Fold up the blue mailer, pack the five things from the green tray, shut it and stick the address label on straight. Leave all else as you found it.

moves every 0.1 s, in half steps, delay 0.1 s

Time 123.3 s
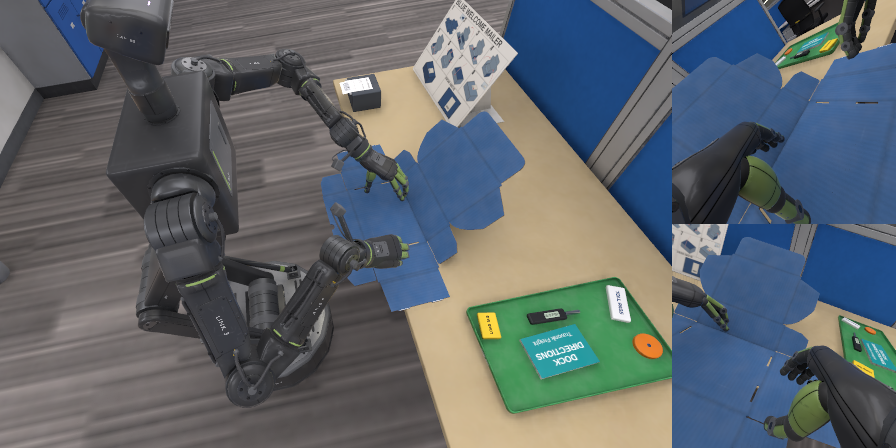C554 R510701374506593535598488516060t515509625i521584625m504585625r488585622l473583611e436687297 L520709429511599493412513546096t515510624i521397625m504397625r487397622l472398604e451648507

R439512541483516470500 L495502505506534501500
R439512539483516470500 L495502505508536503500
R441514537484516468500 L495502505508536501500
R443516537484516468500 L496500503508536501500
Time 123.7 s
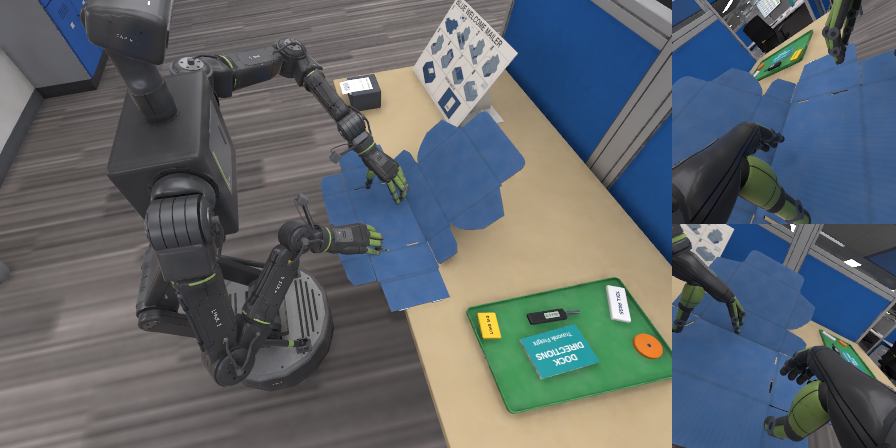C554 R497705382531593521594467507060t515509625i521584625m504585625r488585622l473583611e418696311 L519710430508600496428509569096t515510624i521397625m504397625r487397622l472398604e455640507

R449524536484514468500 L496502503508536501500
R458532531488512466500i500501500 L498500504508536501500
R466540528490508463500 L498504504508536501500
R472544529490506463500e470498517 L498506504508534501500
